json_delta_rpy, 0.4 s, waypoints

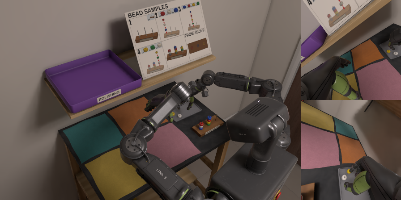R 542 -305 83, -1 1 -100, 77 64 0, 20, tips 15 22 125, 15 71 126, 6 43 73, -10 40 66, -22 39 59. L 488 -62 234, 0 0 -100, -100 0 0, 96, tips 15 12 123, 21 -106 124, 4 -106 125, -13 -107 122, -28 -104 102. Base. Camera -127 656 1119, 53 -55 -65, -71 -70 2

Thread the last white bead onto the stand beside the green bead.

{"right": {"position": {"x": 17.6, "y": 4.9, "z": -40.5}, "rotation": {"roll": -0.2, "pitch": -0.4, "yaw": 17.4}, "grip": 0.20, "thumb": {"thumb_x": 0.2, "thumb_y": -0.1, "thumb_z": 0.0}, "index": {"index_x": -0.2, "index_y": -0.6, "index_z": -0.1}, "middle": {"middle_x": -0.1, "middle_y": 0.0, "middle_z": -0.2}, "ring": {"ring_x": 0.0, "ring_y": 0.1, "ring_z": -0.4}, "little": {"little_x": 0.2, "little_y": 0.0, "little_z": 0.0}}, "left": {"position": {"x": 0.0, "y": 0.1, "z": 0.0}}}
